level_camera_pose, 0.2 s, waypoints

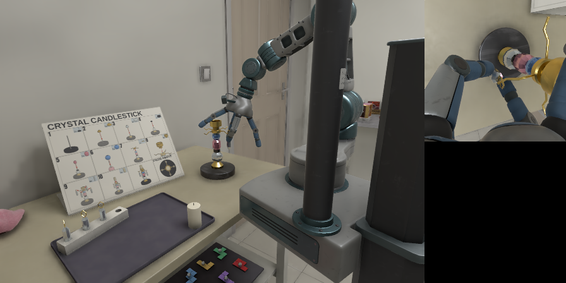R 55 253 937, -36 93 2, 5 0 100, 13, tips 0 -15 157, 116 0 145, 0 17 158, -116 0 145. Base. Camera 421, -1 28 96, 100 4 0
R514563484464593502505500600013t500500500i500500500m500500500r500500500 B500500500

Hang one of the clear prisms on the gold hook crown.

R513565486464593502505500600000t500502499m500496498
